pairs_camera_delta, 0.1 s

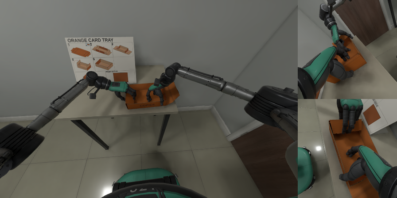R 39 14 596, 10 85 52, -76 -27 59, 74, tips 15 2 125, 24 92 125, 6 91 125, -10 40 66, -21 39 60. L -119 -3 604, 34 58 74, -94 27 22, 42, tips 15 -19 124, 24 -76 126, 6 -76 125, -10 -38 66, -21 -39 60. Camera 491, 1 -65 -76

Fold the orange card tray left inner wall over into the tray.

R: position x=+4 y=+10 z=+8 rotation rx=-1.9 ry=+1.2 rz=-0.9 grip=+5 thumb thumb_x=+0 thumb_y=+1 thumb_z=+0 index index_x=+0 index_y=+0 index_z=+0 middle middle_x=-2 middle_y=+11 middle_z=+1 ring ring_x=+0 ring_y=+0 ring_z=+0 little little_x=+0 little_y=+0 little_z=+0 | L: position x=-1 y=+0 z=+2 rotation rx=+0.2 ry=-3.4 rz=-4.3 grip=-1 thumb thumb_x=+0 thumb_y=+0 thumb_z=+0 index index_x=+0 index_y=+2 index_z=+0 middle middle_x=+0 middle_y=+0 middle_z=+0 ring ring_x=+0 ring_y=-1 ring_z=+0 little little_x=+0 little_y=+0 little_z=+0
